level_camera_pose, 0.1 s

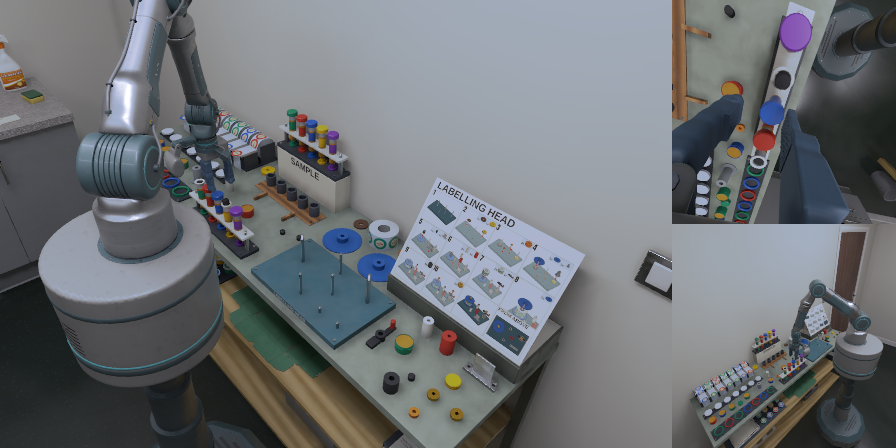R -361 854 1320, 0 100 1, -75 0 -66, 50. Base. Camera 1902, 1 60 80, 100 -2 0
R410714580500600501425500434050 B500500500

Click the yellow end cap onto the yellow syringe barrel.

R418711576500600500425500434050
